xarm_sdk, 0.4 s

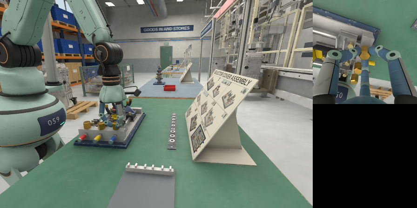R 416 -72 889, 0 0 -100, -21 -98 0, 18, tips 0 -17 146, 15 8 146, -14 9 146. Base. Camera 646 -556 1120, -14 95 -29, 99 14 -2
arm.set_servo_cartesian([415.9, -72.5, 888.7, 179.8, 0.1, -12.3])
arm.set_gripper_position(105)
arm.move_thumb(0.0, -16.9, 145.5)
arm.move_index(14.6, 8.5, 146.1)
arm.move_middle(-14.1, 8.6, 146.2)
base.move(0.0, 0.0, 0.0)

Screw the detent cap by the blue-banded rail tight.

arm.set_servo_cartesian([416.8, -72.3, 889.7, 180.0, -0.6, -63.7])
arm.set_gripper_position(19)
arm.move_thumb(0.0, 5.0, 132.5)
arm.move_index(-14.5, -7.4, 124.8)
arm.move_middle(14.4, -8.2, 124.9)
